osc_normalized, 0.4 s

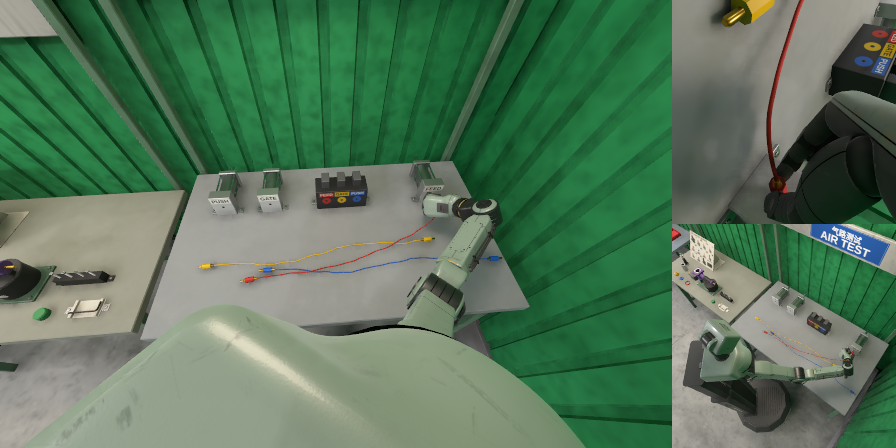R 809 205 55, 77 37 -51, -56 78 -27, 4, tips 20 41 148, 21 74 150, 8 54 75, -14 52 67. Base. Head 43 54. Camera 83 50 790, 42 40 -81, 68 -73 0

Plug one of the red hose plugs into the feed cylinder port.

[0.010, 0.017, 0.002, 0.000, 0.000, 0.000, 1.00, 0.008, 0.012, -0.004, 0.002, -0.008, 0.000, 0.000, 0.000, 0.000, 0.000, 0.000, 0.000, 0.000, 0.000, 0.000, 0.000, 0.000]
